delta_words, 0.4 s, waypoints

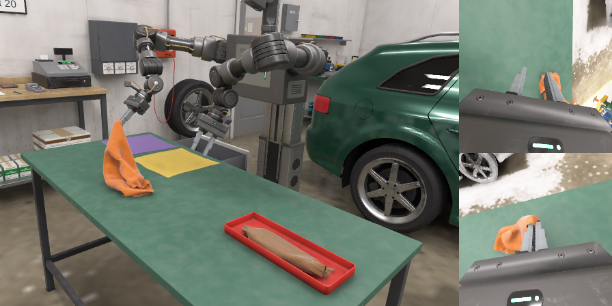R -425 357 1434, -54 67 -51, -69 0 72, 3. L -87 393 1217, -39 87 -31, -87 -46 -19, 37. Base. Camera 1389, 2 31 95, 100 -5 0

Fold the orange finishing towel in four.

R left 31 down 48 away 26 tipaway 0 open 3 L left 32 down 6 away 32 tipaway 12 ccw 13 tipright 2 close 4 B500500500
